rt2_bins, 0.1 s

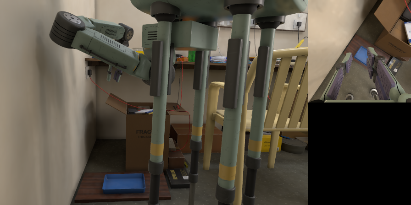R 578 -75 665, 41 -8 -91, -21 -98 -1, 33. Camera -339 730 764, 61 -77 -18, -78 -62 3

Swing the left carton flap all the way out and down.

0 132 111 122 127 126 130 211
